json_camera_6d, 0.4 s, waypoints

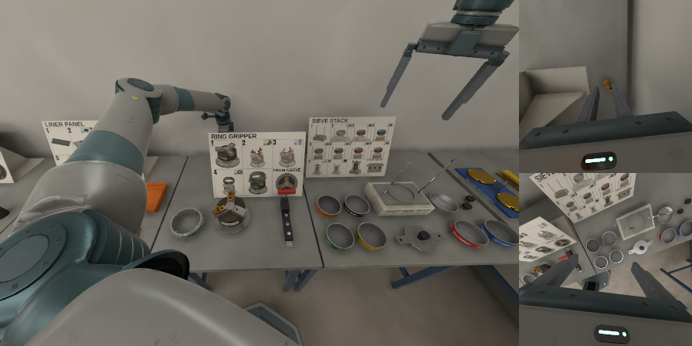R 404 -170 450, 0 69 72, 87 35 -34, 128. L -171 -123 934, -1 69 72, -10 -72 69, 30. Base. Camera 681, 0 -69 -72
{"right": {"position": [0.404, -0.170, 0.450], "rotation": [0.491, -0.629, 0.603, 0.871, 0.353, -0.342], "gripper": 0.128}, "left": {"position": [-0.171, -0.123, 0.934], "rotation": [-0.995, 0.065, -0.072, -0.097, -0.717, 0.691], "gripper": 0.030}, "base": [0.000, 0.000, 0.000]}

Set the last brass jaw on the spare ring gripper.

{"right": {"position": [0.403, -0.170, 0.450], "rotation": [0.491, -0.629, 0.602, 0.871, 0.354, -0.341], "gripper": 0.128}, "left": {"position": [-0.164, -0.100, 0.964], "rotation": [-0.911, 0.298, -0.286, -0.413, -0.659, 0.629], "gripper": 0.030}, "base": [0.000, 0.000, 0.000]}
